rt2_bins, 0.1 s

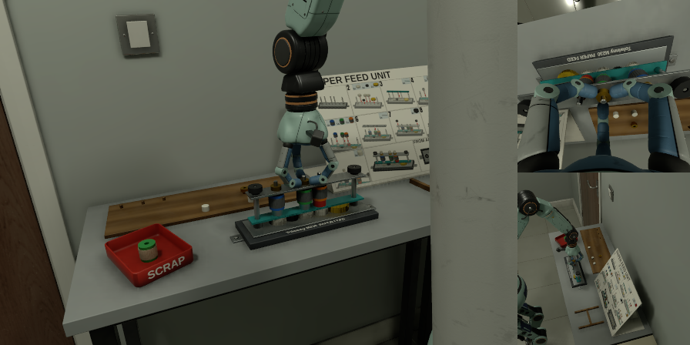R 401 65 88, 0 0 -100, 66 75 0, 20, tips 0 -19 132, 16 9 132, -16 8 132. Base. Camera -199 371 357, 89 -31 -34, -36 -93 -7

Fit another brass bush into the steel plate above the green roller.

0 128 128 130 128 128 130 201 128 128 128 128 128 128 128 128 128 128 128 128
